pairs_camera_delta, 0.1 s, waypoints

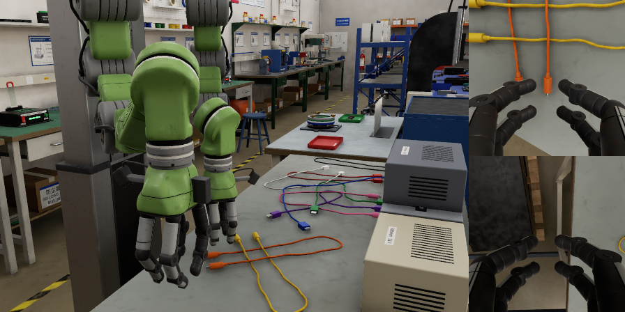R -78 153 593, 2 97 25, 41 -24 88, 19, tips 19 -17 146, 18 17 147, -18 17 147, -18 -17 147. L -32 171 956, 1 97 25, 25 24 -94, 25, tips 19 21 147, 18 -20 146, -18 -20 146, -18 21 147. Base. Camera 487, -2 -97 -25

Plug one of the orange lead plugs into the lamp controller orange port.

R: position x=+0 y=+0 z=+0 rotation rx=+0.0 ry=+0.1 rz=-0.2 grip=-1 thumb thumb_x=+0 thumb_y=+0 thumb_z=+0 index index_x=+0 index_y=+0 index_z=+0 middle middle_x=+0 middle_y=+0 middle_z=+0 ring ring_x=+0 ring_y=+0 ring_z=+0 | L: position x=+13 y=+34 z=+11 rotation rx=+0.0 ry=-0.1 rz=+0.0 grip=+1 thumb thumb_x=+0 thumb_y=+0 thumb_z=+0 index index_x=+0 index_y=+0 index_z=+0 middle middle_x=+0 middle_y=+0 middle_z=+0 ring ring_x=+0 ring_y=+0 ring_z=-1 | base forward=+0 left=+0 turn_left=+0.0
